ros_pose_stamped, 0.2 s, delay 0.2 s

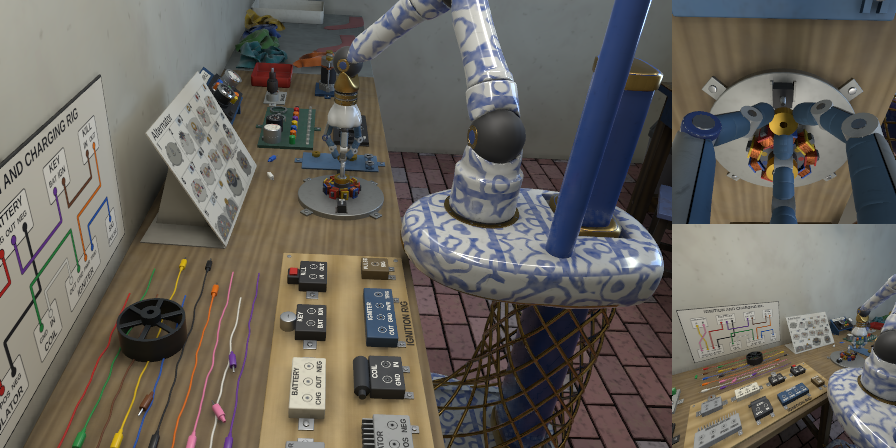R 353 -336 82, -1 0 -100, -87 48 0, 20, tips 0 -18 145, 15 9 146, -16 8 145. Base. Camera 413 1113 743, -3 -86 -52, -100 0 5
pose: {position: {x: 0.3531, y: -0.3358, z: 0.0820}, orientation: {x: 0.508, y: -0.862, z: -0.001, w: 0.003}}
gripper: {position: 0.0196}
thumb: {thumb_x: 0.0000, thumb_y: -0.0181, thumb_z: 0.1454}
index: {index_x: 0.0150, index_y: 0.0088, index_z: 0.1456}
middle: {middle_x: -0.0158, middle_y: 0.0084, middle_z: 0.1454}
base: {forward: 0.0000, left: 0.0000, turn_left: 0.000}

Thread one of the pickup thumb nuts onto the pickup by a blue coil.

pose: {position: {x: 0.3533, y: -0.3368, z: 0.0729}, orientation: {x: 0.508, y: -0.862, z: -0.001, w: 0.003}}
gripper: {position: 0.0046}
thumb: {thumb_x: 0.0000, thumb_y: -0.0091, thumb_z: 0.1412}
index: {index_x: 0.0027, index_y: 0.0025, index_z: 0.1397}
middle: {middle_x: -0.0050, middle_y: 0.0018, middle_z: 0.1401}
base: {forward: 0.0000, left: 0.0001, turn_left: 0.000}
